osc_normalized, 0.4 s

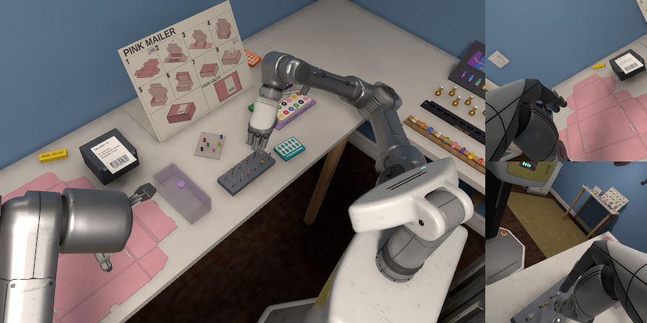R 468 -267 92, -2 6 -100, -24 97 6, 3, tips 16 36 134, 17 64 135, 7 47 80, -11 43 71. L 510 282 334, 0 0 -100, -100 0 0, 104, tips 9 10 133, 25 -112 135, 6 -113 135, -11 -113 131. Camera 143 417 977, 30 -54 -78, -82 -56 7

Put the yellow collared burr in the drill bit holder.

[-0.023, -0.018, -0.142, 0.042, 0.043, 0.001, 0.93, 0.000, 0.000, 0.000, 0.000, 0.000, 0.000, 0.000, 0.000, 0.000, 0.000, 0.000, 0.000, -0.005, -0.002, 0.002, 0.000, 0.000, 0.000, -1.00, 0.000, 0.000, 0.000, 0.000, 0.000, 0.000, 0.000, 0.000, 0.000, 0.000, 0.000, 0.000]
